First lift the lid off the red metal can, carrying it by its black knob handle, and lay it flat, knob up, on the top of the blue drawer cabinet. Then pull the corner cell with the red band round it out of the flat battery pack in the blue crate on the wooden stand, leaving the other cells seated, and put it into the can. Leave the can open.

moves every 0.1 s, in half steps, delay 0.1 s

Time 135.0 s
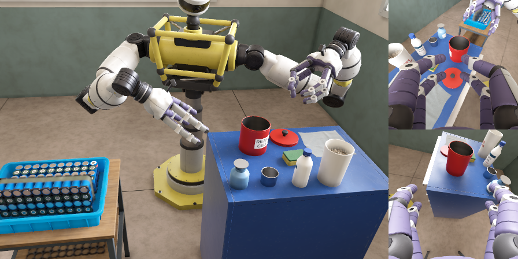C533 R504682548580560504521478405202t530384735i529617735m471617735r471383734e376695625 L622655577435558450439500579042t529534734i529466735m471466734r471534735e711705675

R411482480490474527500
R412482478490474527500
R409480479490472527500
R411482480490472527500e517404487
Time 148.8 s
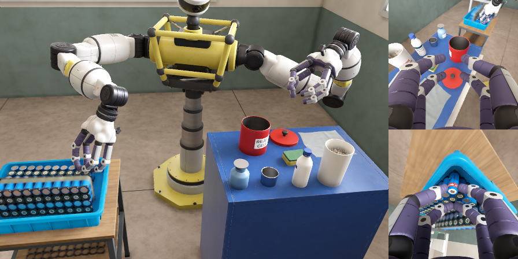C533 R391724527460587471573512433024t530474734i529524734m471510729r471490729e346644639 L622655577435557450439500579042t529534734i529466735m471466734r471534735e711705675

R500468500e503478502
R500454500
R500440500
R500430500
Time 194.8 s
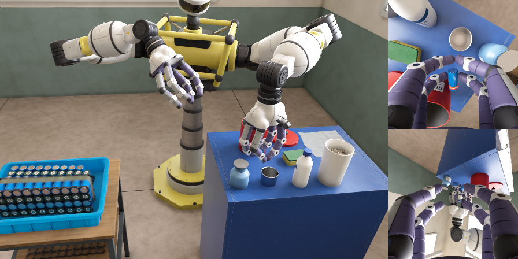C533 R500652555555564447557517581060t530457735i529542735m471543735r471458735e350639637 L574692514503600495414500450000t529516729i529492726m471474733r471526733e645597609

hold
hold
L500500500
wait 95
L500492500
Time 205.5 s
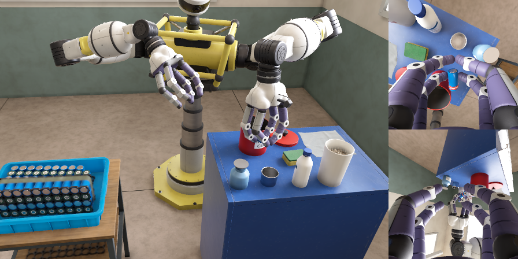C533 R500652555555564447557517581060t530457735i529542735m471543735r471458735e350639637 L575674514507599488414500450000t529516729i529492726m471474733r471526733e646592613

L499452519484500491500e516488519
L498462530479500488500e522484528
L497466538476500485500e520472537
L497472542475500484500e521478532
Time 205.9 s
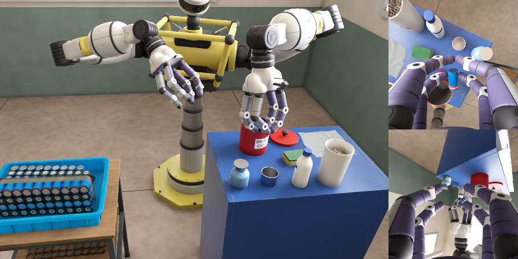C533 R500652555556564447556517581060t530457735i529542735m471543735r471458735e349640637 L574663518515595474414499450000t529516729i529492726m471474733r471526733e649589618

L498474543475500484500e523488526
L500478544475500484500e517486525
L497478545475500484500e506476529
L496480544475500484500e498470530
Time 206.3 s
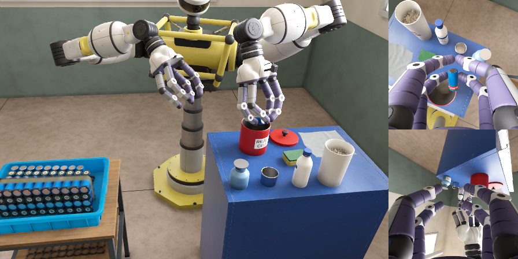C533 R500652555556564447556517581060t530457735i529542735m471543735r471458735e349640637 L575658525524587457414499450000t529516729i529492726m471474733r471526733e654585625

L497486545476500482500e492472524
L499492546476500482500e495486511
L497496545475498484500e494498498
L497500545475498484500e485494497
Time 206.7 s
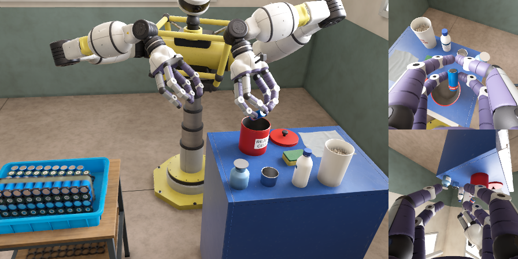C533 R500652555555564447557517581060t530457735i529542735m471543735r471458735e349639637 L574654535535570438413499450000t529516729i529492726m471474733r471526733e654580630

L497502542477498484500e474480501
L496502539479498485500e466474503
L497502535481498486500
L500504524487498488500
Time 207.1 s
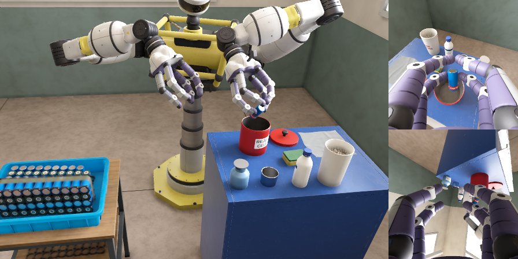C533 R500652555555564447557517581060t530457735i529542735m471543735r471458735e350639637 L574653544542553426413498450000t529516729i529492726m471474733r471526733e650577631

L498502516493498493500
hold
hold
hold
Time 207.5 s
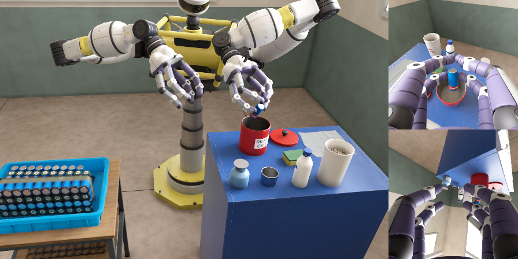C533 R500652555555564447557517581060t530457735i529542735m471543735r471458735e350639637 L574653546544546423413500450000t529516729i529492726m471474733r471526733e646574631

hold
L500498500500500500500
hold
L500500500
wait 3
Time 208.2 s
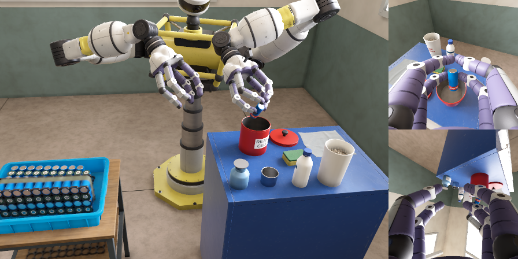C533 R500652555555564447557518581060t530457735i529542735m471543735r471458735e350639637 L574653546544547424414500450000t529516729i529492726m471474733r471526733e645574631

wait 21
L500510500
L500520500
L500536500
L499546502e492514477
L499550502e493520473
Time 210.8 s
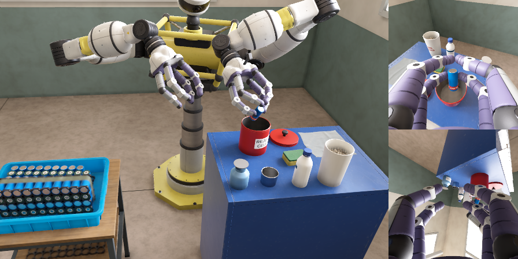C533 R500652555555564447557518581060t530457735i529542735m471543735r471458735e350639637 L574657546545547424414500450000t529516729i529492726m471474733r471526733e644574629

L500546500e500532466
L500538500e506538465
L500530500e507534470
L500520500e504522481
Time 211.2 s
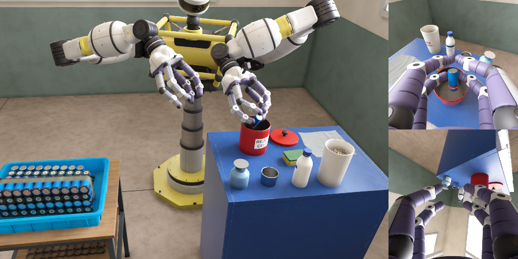C533 R500652555555564447557518581060t530457735i529542735m471543735r471458735e350639637 L574666546544546423414500450000t529516729i529492726m471474733r471526733e644581622

L500512500
L500506500
hold
hold
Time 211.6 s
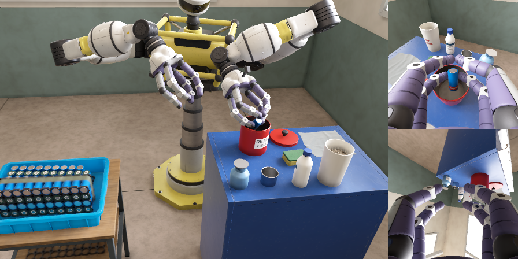C533 R500652555555564447557518581060t530457735i529542735m471543735r471458735e350639637 L574670546545547424414500450000t529516729i529492726m471474733r471526733e644584619

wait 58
Lt500501501i500499501m500519493r500481493
Lt500506503i500491504m500510497r500490497
Lt500513505i500481507m500499500r500501500
Lt500514505i500478507m500494502r500506502
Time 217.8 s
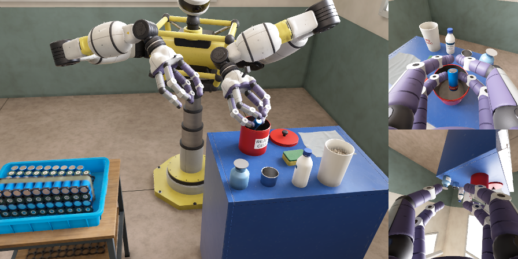C533 R500652555555564447557517581060t530457735i529542735m471543735r471458735e350639637 L574670546544547424414500450006t529520731i529488729m471474733r471526733e644584619

Lm500494501r500506501
Lm500495501r500506502
L500496500m500498500r500502500
L500490500
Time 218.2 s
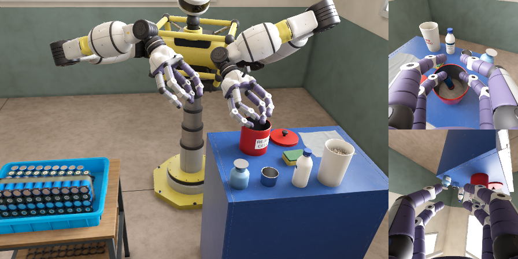C533 R500652555555564447557518581060t530457735i529542735m471543735r471458735e350639637 L574670546544547424414500450037t529531735i529469734m471468735r471533735e644584619

L500480500m500501500
L500468503
L503452507502500501500t500511500i500489500m500490500r500510500
L503440512505500504500i500488500r500511500e528486533
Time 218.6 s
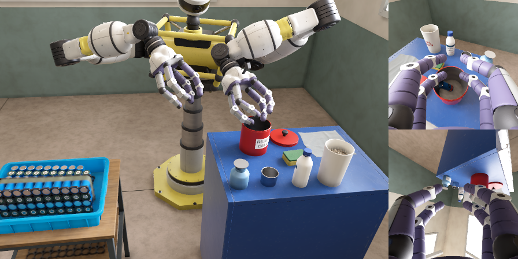C533 R500652555555564447557517581060t530457735i529542735m471543735r471458735e350639637 L574665547544547424414500450038t529532735i529469735m471468735r471532734e645582621

L505430521508500506500e537488537
L509424529513500507500i500496500m500496500e540486544
L508420533514500508500e539486545
L508428533514498508500e532490538
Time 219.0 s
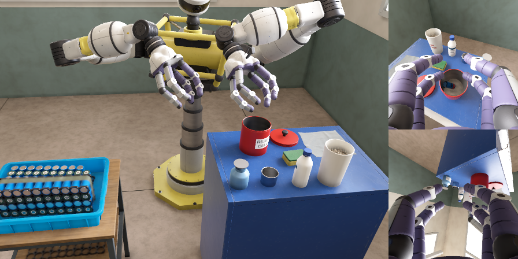C533 R500652555555564447557517581060t530457735i529542735m471543735r471458735e349639637 L575652551542553426413500450059t529542735i529457735m471458735r471543734e652579630

L507440525511498505500
L505458516506498505500
L502476511503500502500
L502492504
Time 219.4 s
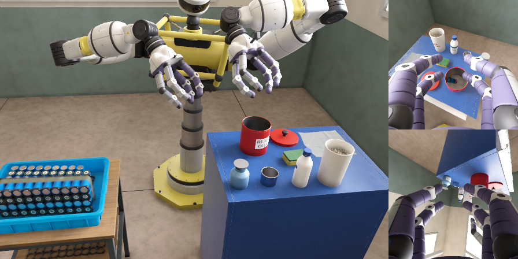C533 R500652555555564447557517581060t530457735i529542735m471543735r471458735e350640637 L576640557539561431413500450059t529542735i529457735m471457735r471543734e658577637

hold
hold
hold
hold
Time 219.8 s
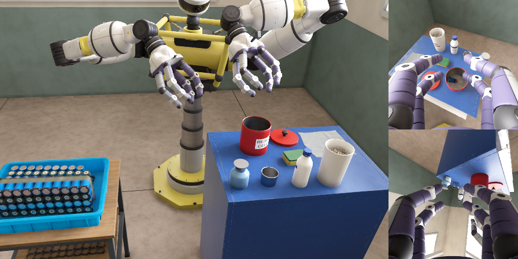C533 R500652555555564447557517581060t530457735i529542735m471543735r471458735e350639637 L576639557539561431413500450059t529542735i529457735m471457735r471543734e659577638

hold
hold
hold
hold
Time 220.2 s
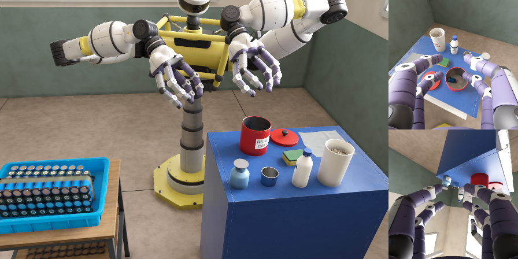C533 R500652555555564447557518581060t530457735i529542735m471543735r471458735e350639637 L576639557539561431413500450059t529542735i529457735m471457735r471543734e658577637

hold
hold
hold
hold
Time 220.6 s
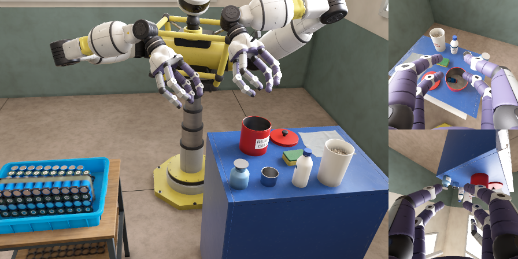C533 R500652555555564447557518581060t530457735i529542735m471543735r471458735e350639637 L576639557539561431413500450059t529542735i529457735m471457735r471543734e658577637

done
